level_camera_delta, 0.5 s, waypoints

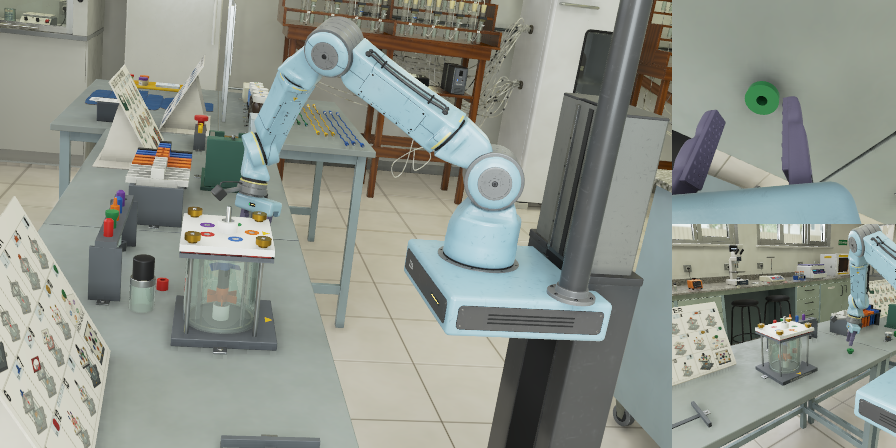R -143 577 1732, -10 98 -15, -82 1 57, 51. Base. Camera 1421, 4 29 96, 99 -12 0

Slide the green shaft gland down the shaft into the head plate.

R511531504500499500500 B500500500
